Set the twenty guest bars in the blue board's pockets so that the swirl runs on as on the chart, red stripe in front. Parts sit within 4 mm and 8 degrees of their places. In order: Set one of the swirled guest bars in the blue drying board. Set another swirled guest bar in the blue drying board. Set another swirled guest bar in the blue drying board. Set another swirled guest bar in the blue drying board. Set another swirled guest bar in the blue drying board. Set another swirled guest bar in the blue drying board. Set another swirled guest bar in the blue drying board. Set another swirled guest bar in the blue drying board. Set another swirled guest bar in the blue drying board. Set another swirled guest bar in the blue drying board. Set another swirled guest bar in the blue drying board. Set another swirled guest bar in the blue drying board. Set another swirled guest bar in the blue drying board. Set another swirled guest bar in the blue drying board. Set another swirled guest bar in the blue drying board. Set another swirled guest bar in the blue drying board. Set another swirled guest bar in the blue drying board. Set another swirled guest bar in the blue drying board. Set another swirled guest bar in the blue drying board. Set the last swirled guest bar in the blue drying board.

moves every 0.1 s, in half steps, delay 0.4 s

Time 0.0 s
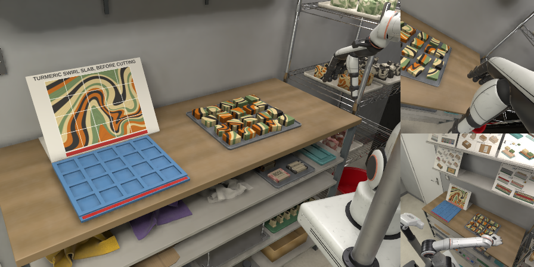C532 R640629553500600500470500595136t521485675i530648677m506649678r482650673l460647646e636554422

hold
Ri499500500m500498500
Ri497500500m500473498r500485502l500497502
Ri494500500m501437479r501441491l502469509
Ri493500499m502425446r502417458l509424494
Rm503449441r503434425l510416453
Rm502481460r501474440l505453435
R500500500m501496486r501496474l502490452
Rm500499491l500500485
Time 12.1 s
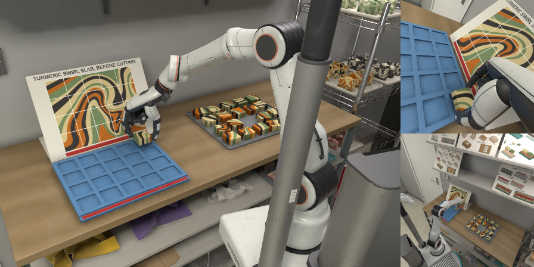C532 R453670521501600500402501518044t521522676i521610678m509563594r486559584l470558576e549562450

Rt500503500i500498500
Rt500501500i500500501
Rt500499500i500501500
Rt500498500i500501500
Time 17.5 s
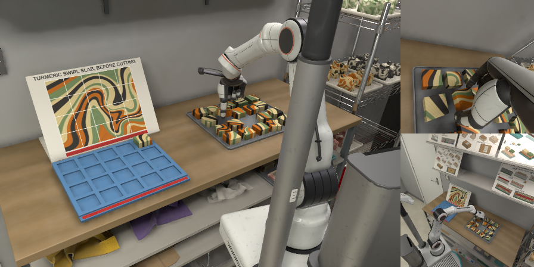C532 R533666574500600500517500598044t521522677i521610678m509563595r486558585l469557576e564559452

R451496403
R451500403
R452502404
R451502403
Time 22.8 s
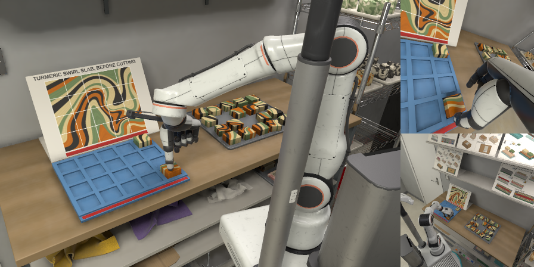C532 R486663482500600500517500599049t521518677i521614678m509562602r486558588l469557579e573553422

R576498575r500499502l501500502
R578498576
R575498574503502500500r500499501l500499502
R575500574
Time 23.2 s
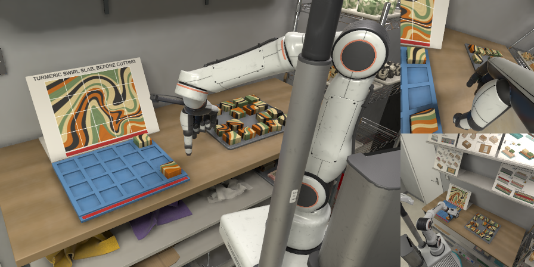C532 R503659499500600499518501598053t521515677i521617678m509562605r486558592l469556582e584554416

R576500575504504498500
R578500576
R575500574l501500500
R575498574
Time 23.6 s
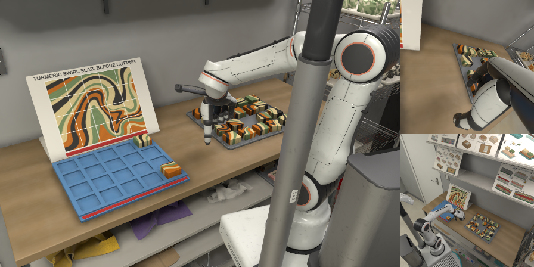C532 R517659514499600498518502598053t521515677i521617678m509562605r486557594l469556584e584554413

R576498575
R577500578504502498500
R576500575504504498500
R576498575
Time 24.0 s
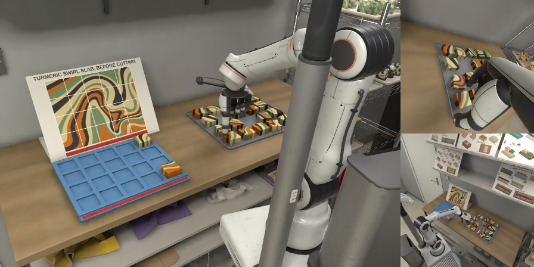C532 R536659532500600499519501598053t521515677i521617678m509562605r486557594l470555584e579553415

R576498575
R575500576
R575500576503502500500
R576500575
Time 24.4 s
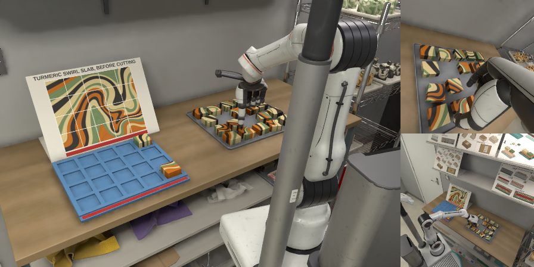C532 R550659547500600499520501598053t521515677i521617678m509562605r486557594l470555584e575553421

R576500575504502498500
R576502575
R576506575
R572514571503504500500
